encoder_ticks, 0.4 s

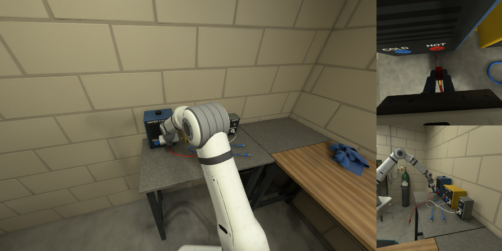R joints -29 33 95 -10 31 21, 634 301 917, 37 11 -92, 28 -96 0, 14. Torso joints 436. Base. Camera 13 153 1488, 84 3 -54, 4 -100 0
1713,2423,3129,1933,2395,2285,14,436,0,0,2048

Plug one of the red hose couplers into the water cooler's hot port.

1719,2451,3077,1943,2417,2269,0,436,0,0,2048
